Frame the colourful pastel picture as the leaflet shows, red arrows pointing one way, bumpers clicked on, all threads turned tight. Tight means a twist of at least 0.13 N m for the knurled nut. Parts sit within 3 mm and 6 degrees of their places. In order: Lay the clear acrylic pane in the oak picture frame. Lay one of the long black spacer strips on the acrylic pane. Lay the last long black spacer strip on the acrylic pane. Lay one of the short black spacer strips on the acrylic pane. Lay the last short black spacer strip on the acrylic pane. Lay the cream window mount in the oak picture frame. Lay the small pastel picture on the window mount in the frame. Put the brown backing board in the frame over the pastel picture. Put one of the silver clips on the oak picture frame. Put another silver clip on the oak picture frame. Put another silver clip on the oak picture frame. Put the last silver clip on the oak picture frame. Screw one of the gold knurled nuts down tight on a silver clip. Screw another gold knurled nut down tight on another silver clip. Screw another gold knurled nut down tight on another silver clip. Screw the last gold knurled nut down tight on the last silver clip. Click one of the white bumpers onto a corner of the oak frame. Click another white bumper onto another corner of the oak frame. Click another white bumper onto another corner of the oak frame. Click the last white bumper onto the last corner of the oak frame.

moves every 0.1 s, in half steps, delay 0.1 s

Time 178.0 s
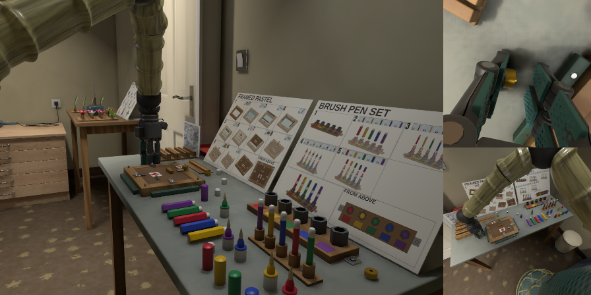C512 R439578542500600500564500423030e454448447

R500500500500500500470
hold
hold
hold
hold
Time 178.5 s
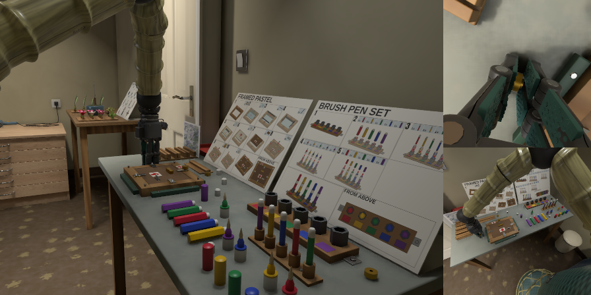C512 R439578542500600500564500423011e454448447

hold
R500482500
R500462500
R498436500500498500500
R498422500500488500529e505470469
R496446503500452500500e528498473
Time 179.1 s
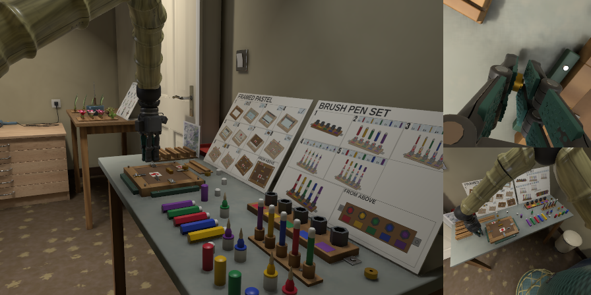C512 R439567542501600500565500424012e454442442

R498482502500416500500e546530483
R500504502498400500500e551544490
R500506500498396500500
R498504500500396500500e543544491
R498504500500398500500
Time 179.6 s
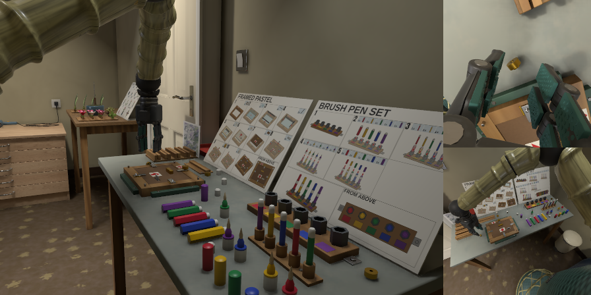C512 R439563542501600500600499498040e466452438

R498506502500400500500e536544494
R498504502500406500500
R496504501500430500500
R498502500500456500500e516522498
R498502500500478500500
